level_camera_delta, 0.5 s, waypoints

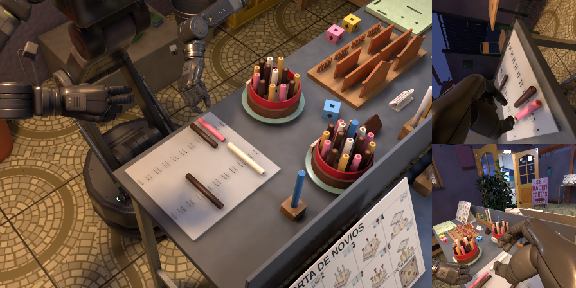R -216 776 748, 47 61 64, 88 -28 -37, 24, tips 15 27 124, 23 66 126, 7 66 125, -10 40 66, -21 39 60. L -41 1047 956, 50 75 -43, 57 9 82, 12, tips 15 -28 124, 15 -66 125, 7 -44 74, -10 -40 66, -21 -39 59. Base. Camera 1932, 0 79 62, 100 0 0

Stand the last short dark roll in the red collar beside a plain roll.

R500500500t500500500i500500500m500499500l500500500 L465542478500517476501t500500500i500501500m500500499r500499498l499500500 B501499500
